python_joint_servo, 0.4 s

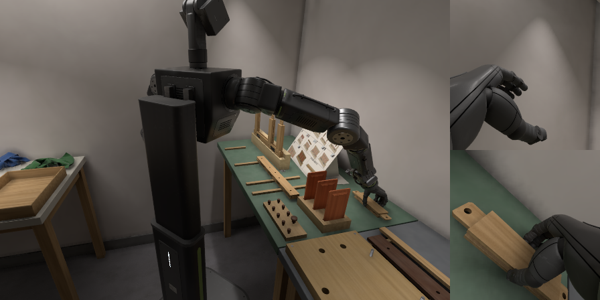R joints 62 61 -119 54 -137 16 -86, 480 -597 16, 1 0 -100, 75 -66 0, 36, tips 14 13 104, 17 62 105, 3 62 105, -11 62 102, -23 62 92. L joints -3 32 -15 137 127 45 -64, 499 219 415, 95 -29 -12, -29 -66 -69, 62, tips 13 -2 104, 18 -77 105, 3 -77 106, -11 -78 102, -23 -78 91. Torso joints 924. Base. Camera -591 -591 640, 74 55 -39, 59 -81 0
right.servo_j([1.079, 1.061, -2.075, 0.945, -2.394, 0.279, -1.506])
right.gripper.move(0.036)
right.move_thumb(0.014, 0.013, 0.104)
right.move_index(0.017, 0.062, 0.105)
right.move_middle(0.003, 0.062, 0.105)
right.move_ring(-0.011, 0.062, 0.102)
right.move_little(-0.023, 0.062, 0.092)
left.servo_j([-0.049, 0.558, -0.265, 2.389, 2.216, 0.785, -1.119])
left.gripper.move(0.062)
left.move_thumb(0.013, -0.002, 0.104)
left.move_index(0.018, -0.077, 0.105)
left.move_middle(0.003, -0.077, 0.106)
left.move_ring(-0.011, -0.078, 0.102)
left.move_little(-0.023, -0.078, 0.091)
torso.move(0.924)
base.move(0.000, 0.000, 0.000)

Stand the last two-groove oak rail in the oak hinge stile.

right.servo_j([1.104, 1.088, -2.075, 0.990, -2.400, 0.303, -1.515])
right.gripper.move(0.021)
right.move_thumb(0.015, 0.048, 0.093)
right.move_index(0.017, 0.041, 0.099)
right.move_middle(0.003, 0.050, 0.102)
right.move_ring(-0.010, 0.056, 0.101)
right.move_little(-0.023, 0.060, 0.092)
left.servo_j([-0.050, 0.558, -0.264, 2.390, 2.216, 0.785, -1.118])
left.move_middle(0.003, -0.077, 0.105)
left.move_little(-0.023, -0.079, 0.091)
